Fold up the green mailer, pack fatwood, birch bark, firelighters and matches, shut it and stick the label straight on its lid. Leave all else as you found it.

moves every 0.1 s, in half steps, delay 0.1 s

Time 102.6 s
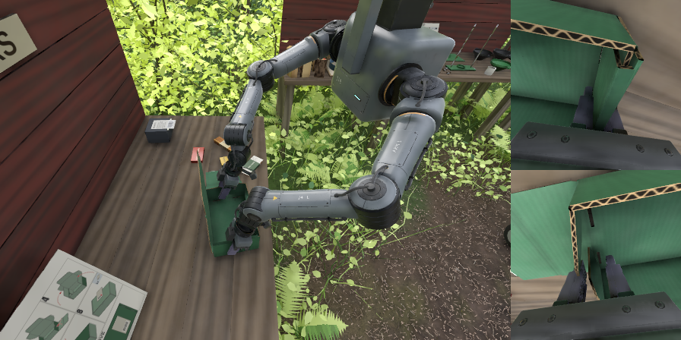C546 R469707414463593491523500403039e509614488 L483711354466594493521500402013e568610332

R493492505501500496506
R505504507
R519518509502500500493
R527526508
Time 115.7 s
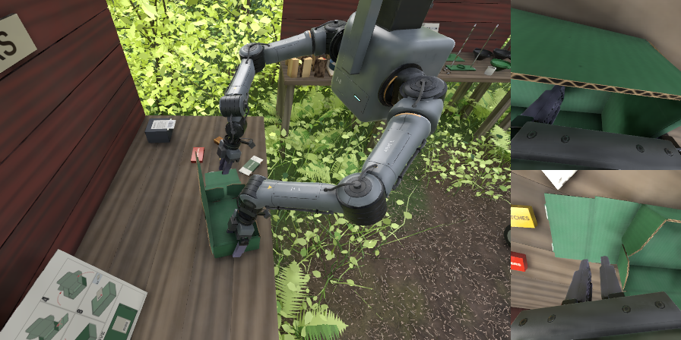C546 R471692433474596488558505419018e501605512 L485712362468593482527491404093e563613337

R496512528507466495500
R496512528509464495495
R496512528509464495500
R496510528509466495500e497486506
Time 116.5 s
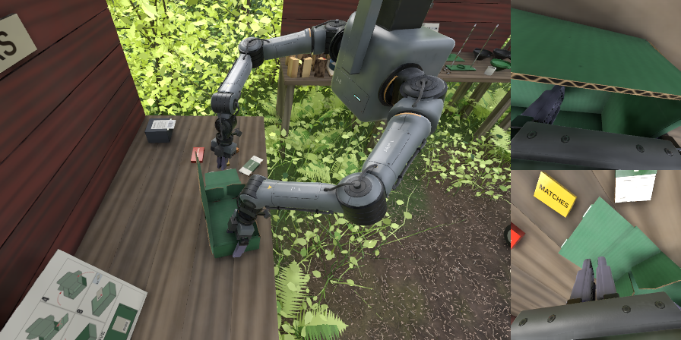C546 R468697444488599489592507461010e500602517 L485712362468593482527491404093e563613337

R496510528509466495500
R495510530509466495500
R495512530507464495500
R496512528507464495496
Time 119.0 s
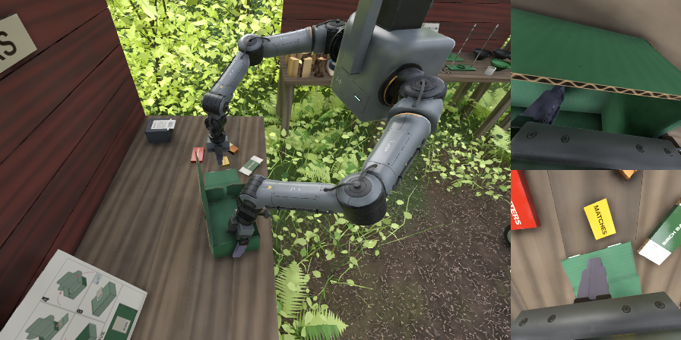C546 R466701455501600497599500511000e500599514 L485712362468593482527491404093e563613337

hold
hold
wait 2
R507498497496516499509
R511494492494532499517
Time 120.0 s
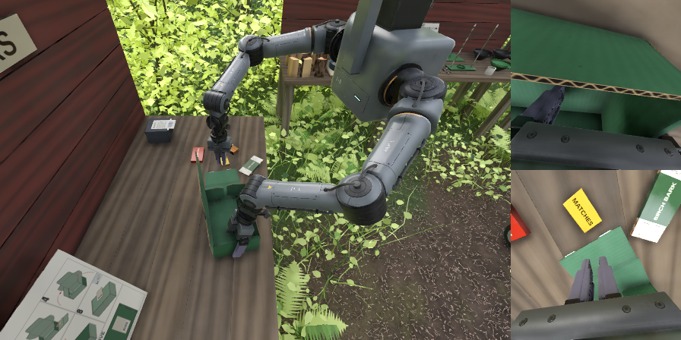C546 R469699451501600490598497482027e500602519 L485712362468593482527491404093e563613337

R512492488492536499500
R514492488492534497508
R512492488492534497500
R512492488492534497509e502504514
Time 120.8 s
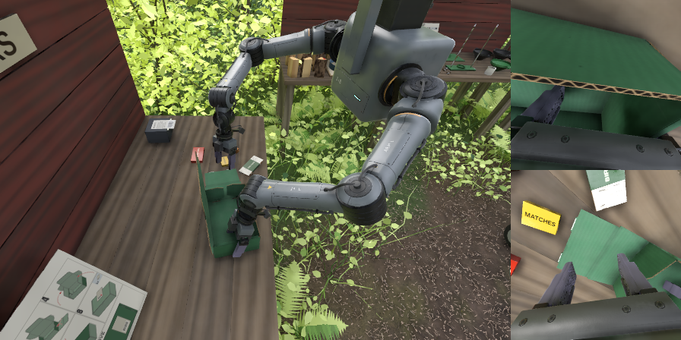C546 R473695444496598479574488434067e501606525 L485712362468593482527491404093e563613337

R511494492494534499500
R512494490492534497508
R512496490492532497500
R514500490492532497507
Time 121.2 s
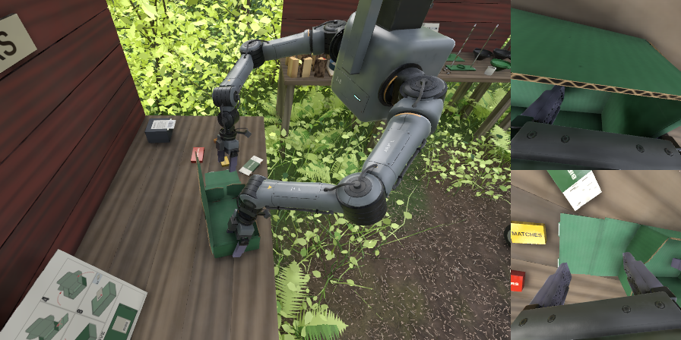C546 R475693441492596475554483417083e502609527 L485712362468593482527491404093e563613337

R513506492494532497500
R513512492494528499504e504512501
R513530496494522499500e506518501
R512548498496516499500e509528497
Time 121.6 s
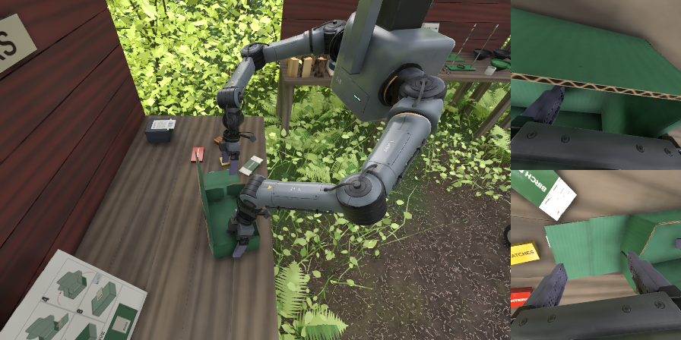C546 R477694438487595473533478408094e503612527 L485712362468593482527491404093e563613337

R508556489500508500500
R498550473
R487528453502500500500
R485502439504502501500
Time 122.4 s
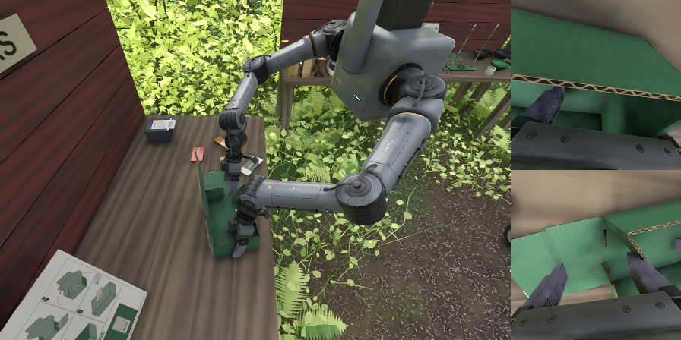C546 R481705419485596475527479406094e505618507 L485712362468593482527491404093e563613337

R535502497
R507502505
R469502517
R440502535
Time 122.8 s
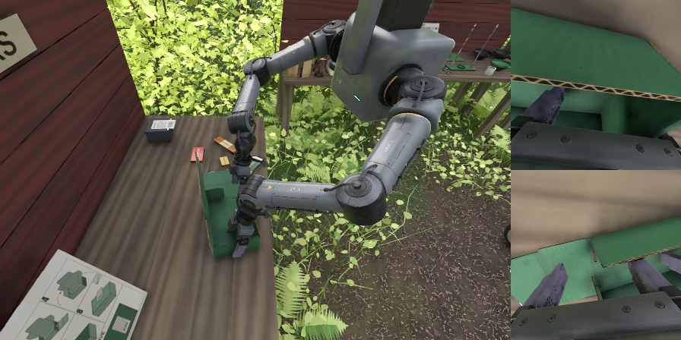C546 R486704418485596474527479406094e505619507 L485712362468593482527491404093e563613337

R448504559
R472504573500498500494
R484498576502500500500e492488562
R485488569504500499478e492480551
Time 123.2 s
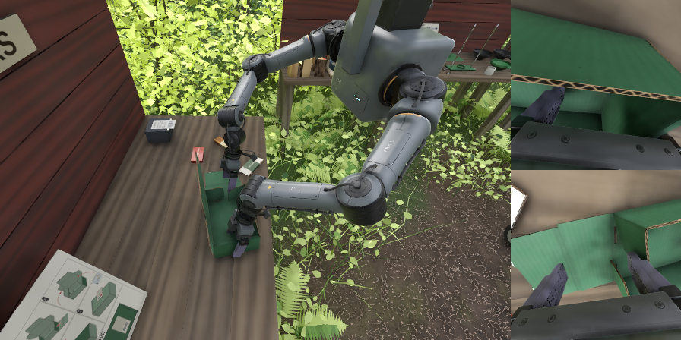C546 R476705430485596475528479406094e504617518 L485712362468593482527491404093e563613337

R483488556506500499500e495484534
R485496546508502499475e496488515
R486498538510502500500
R486498536512502498478
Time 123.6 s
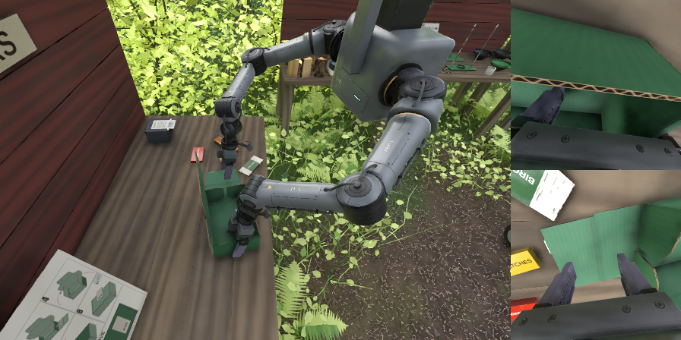C546 R472703441485597479527484405054e503614523 L485712362468593482527491404093e563613337

R486498536512502498500
R486500536510502500478
R486500536510502500500
R484498536512502498477
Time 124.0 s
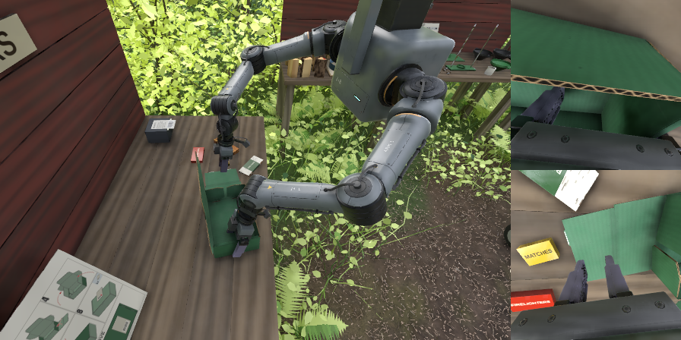C546 R468702448486598488525492404018e502612523 L485712362468593482527491404093e563613337

R484498534512502498500
R487500532510502500500
R494500523
hold
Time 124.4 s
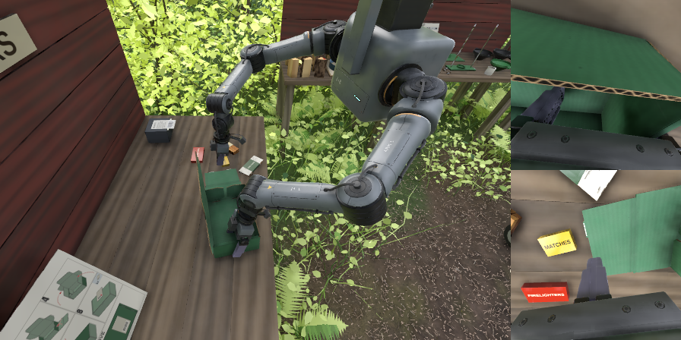C546 R465702455487599495524499403000e502610522 L485712362468593482527491404093e563613337

R503502505502500500500
R503502505
R501504506
R494524511 L510524504
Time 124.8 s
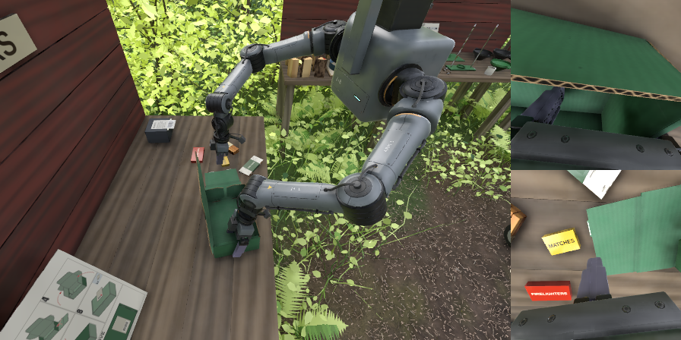C546 R465702455486599496524500403000e502610522 L485712362468593482527491404093e563613337

R487546518 L512524504
R487554520 L512526504
R487550520 L514528504
R494538511
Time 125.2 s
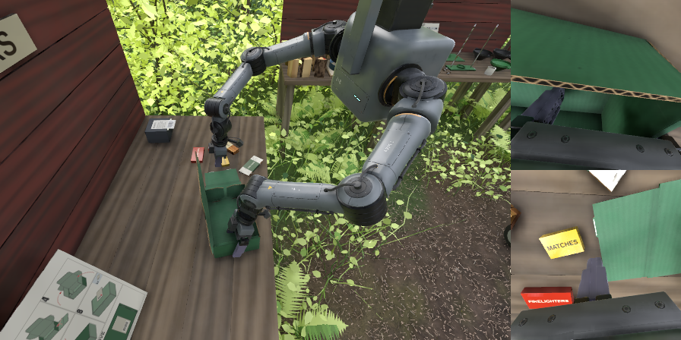C546 R461711458487599496524500403000e503615521 L485712362468593483527491404093e563614337

R502524498
R508510489
R510500487e498494486
R510486489498500500500
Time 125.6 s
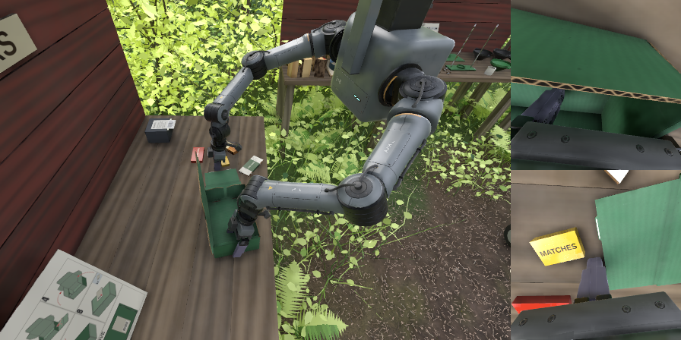C546 R461715457486599497524500403000e504616518 L485712362468593483527492404092e564613337

R509468491494498497500
R510462487485498496500
R511464482475496494500
R511470480469494491500
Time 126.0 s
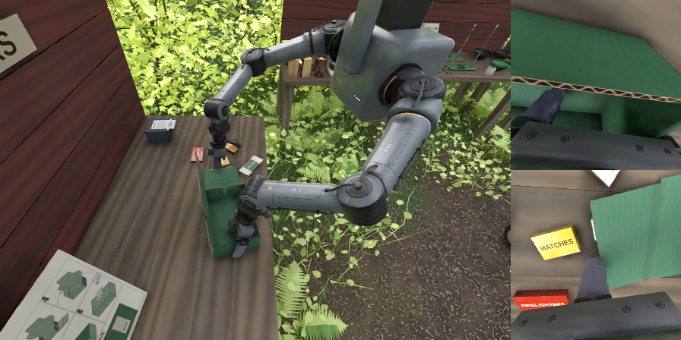C546 R461708455488599490525493403000e503614525 L485712362468593483527492404092e564613337

R512476476465494490500
R513482472463496490500
R514484464463496490500
R520484451467494493500
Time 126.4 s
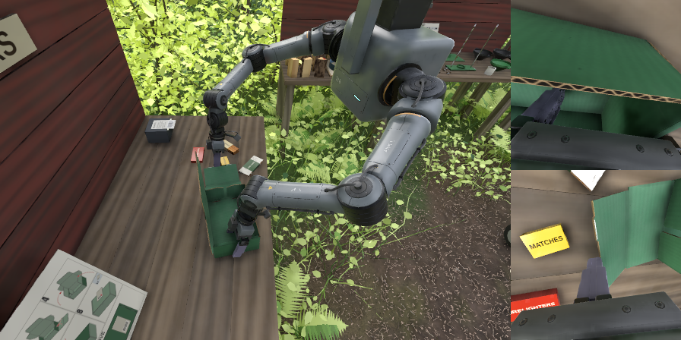C546 R462703452495594466527468409000e505615535 L485712362468593483527492404092e564613336

R528488440469496493500
R535498433475496494500e507520495
R533506446485498496500e504516486
R520518475e504514488
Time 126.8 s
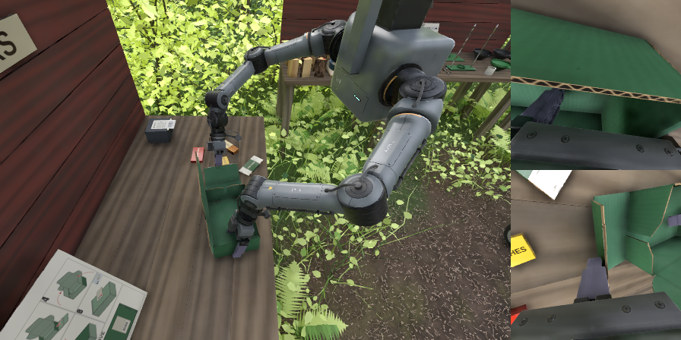C546 R467700439501585448528450418000e506619535 L485712362468593483527492404093e564613337

R514538502504500501500
R508546515516502503500
R503546517525504506500
R504544513529504507500
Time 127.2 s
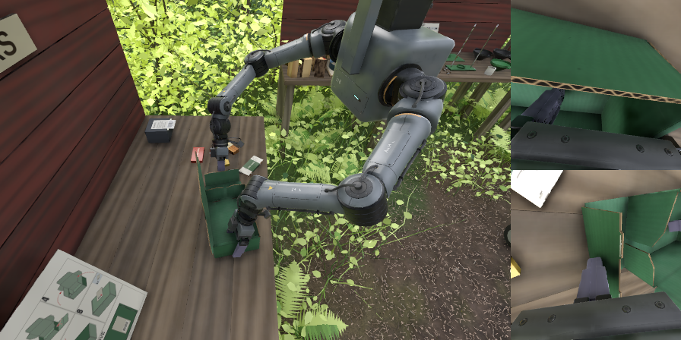C546 R468707439499588453527455415000e506621530 L485712362468593483527492404092e564614337

R504542511527504506500
R506528499515502504500
R507508491508500501500
R508490489502500500500
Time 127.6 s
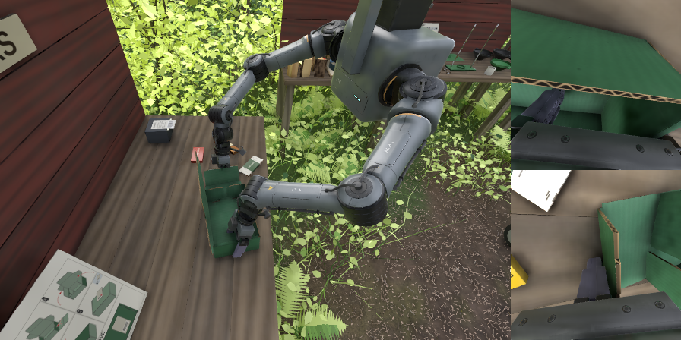C546 R468714439494594467527470408000e506621522 L485712362468593483527492404092e564613337

R508476487496500499500
R509462483486498500500
R508456475476496500500
R508456465469494501500e502498537
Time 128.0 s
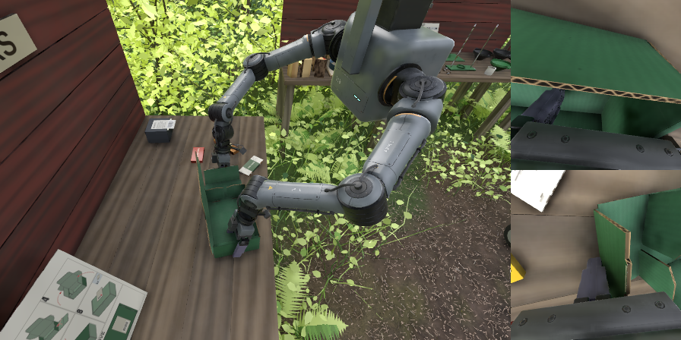C546 R469708437494593463527465410000e505620527 L485712362468593483527492404092e564613336

R507458459465492503500
R506460452465492505500
R506468448467494507500
R506478448472496510500
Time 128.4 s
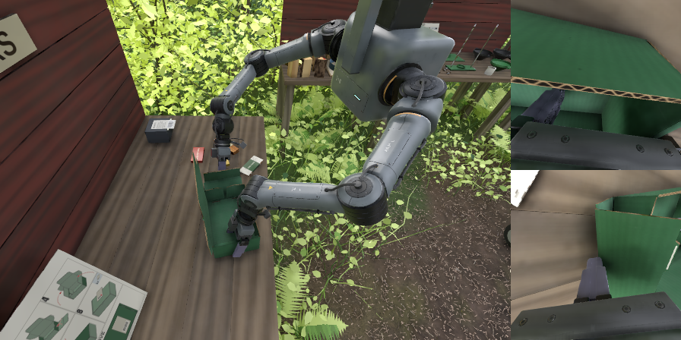C546 R469699430496581442533446422000e507622534 L485712362468593483528492404092e564613337

R503486454478498509540
R503498470489500506540
R498508488497502504540
R496512497500502502540
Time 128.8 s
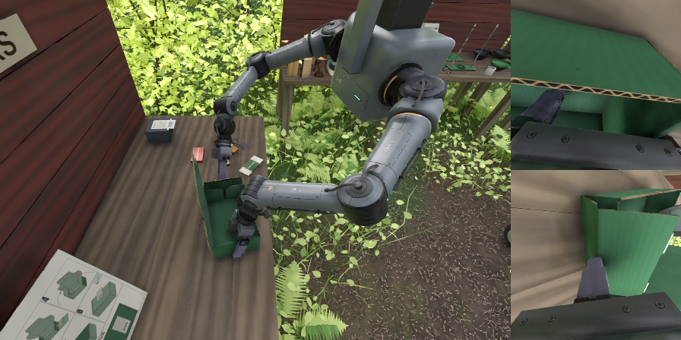C546 R471694422494573432537438431006e508624534 L485712362468593483528492404093e564613337

R498508502500502502540
R499504504502502502540
R503500505502500502530
hold
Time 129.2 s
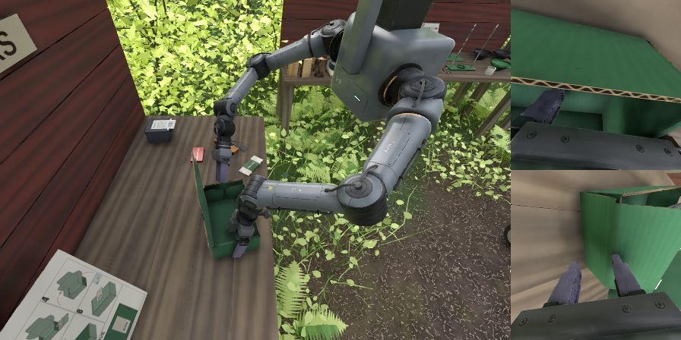C546 R470696422493573432537439430063e508624534 L485712362468593483528492404093e564613337

R503502505
hold
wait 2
R504498486
R503494468502500502500
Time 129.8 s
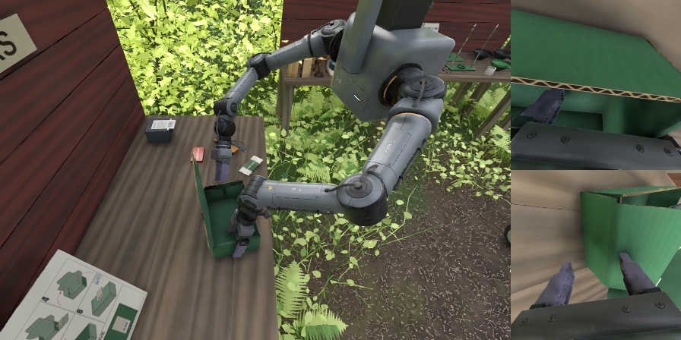C546 R470695422493573432538439430072e508624533 L485712362468593483527492404092e564613337

R502492460501500504500
R502492464503500507500e493492467
R503496466e493492465
R505504468504502503493e497498465
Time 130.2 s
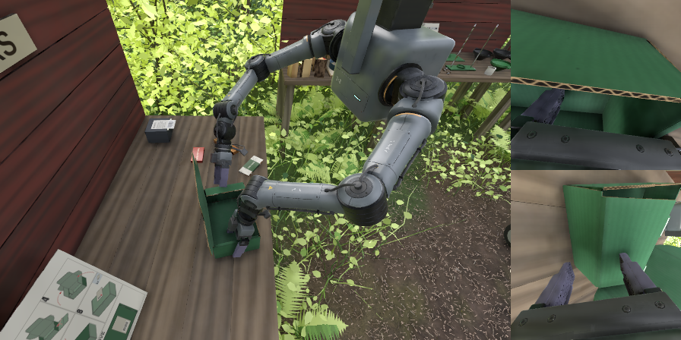C546 R469693412491573433540441430071e507623525 L485712362468593483527492404093e564613337

R507520479508504503500e499502467
R508530489512504504485
R508530499519506505500
R509528507527510506475
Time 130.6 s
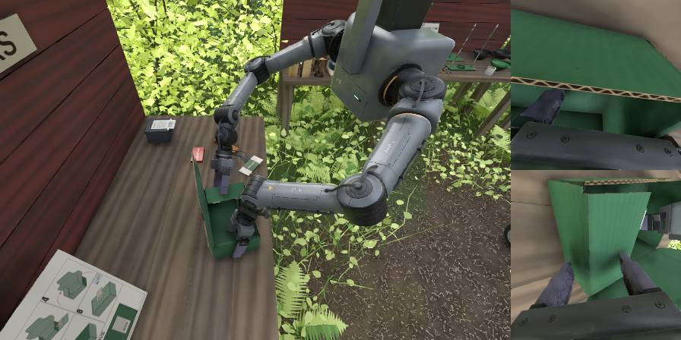C546 R470697408487577438540447425066e506623517 L485712362468593483527492404093e564614337

R506524511529512509500
R511522510529510507490
R508522513529510507489
R508520511529510507500
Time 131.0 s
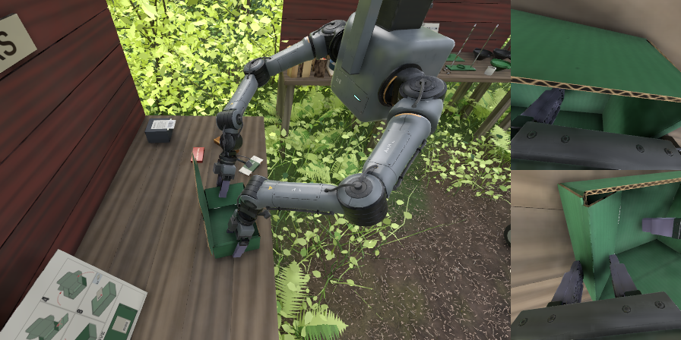C546 R470701409478588458535467412037e506621507 L485712362468593483527492404093e564614337

R509528509529510507500
R507534507529510507503
R505540507529512507500
R505538505527512506493
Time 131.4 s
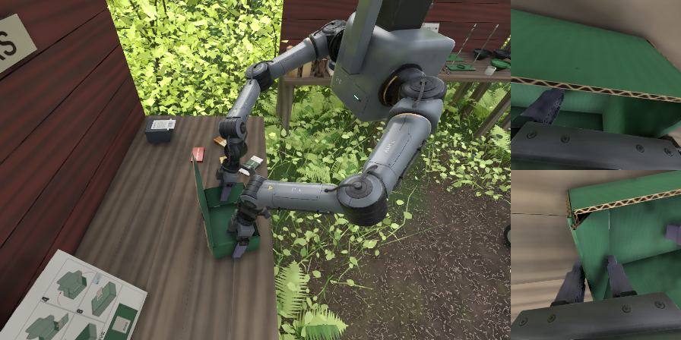C546 R471707410470593479529488405036e510620491 L485712362468593483527492404093e564614337

R504526513519506505500
R503508521508502501480
R498500526e492492511
R501498518
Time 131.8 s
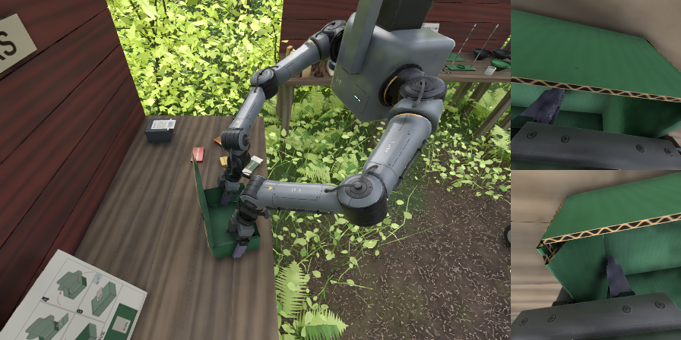C546 R471710411467594491525499403022e512620487 L485712362468593483527492404093e564613337

R500498514
hold
R500498512502500500490
R500500512502500500479
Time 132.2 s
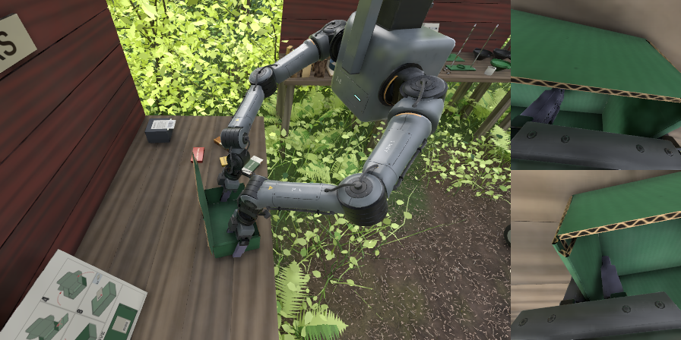C546 R471710412467594490525499403018e512620488 L485712362468593483527492404093e563613337

R501500508
hold
hold
hold
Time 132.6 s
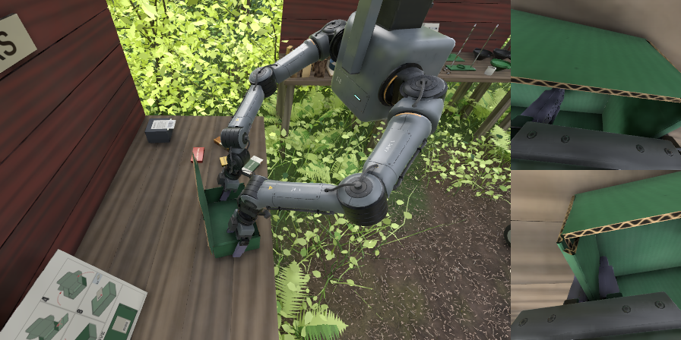C546 R471710413467594491525499403014e512620487 L485712362468593483527492404093e563613337

hold
R505510507500498500505
R507520509
R510532512500500500505
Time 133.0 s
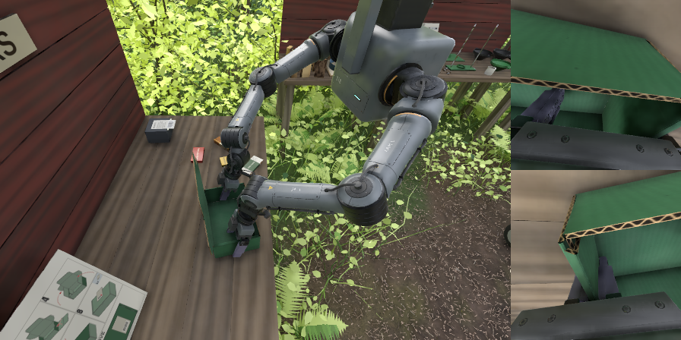C546 R471710413467594491525499403013e512620488 L485712362468593483527492404093e563613337

R512542512
R514544514
R516548515500498500500
hold
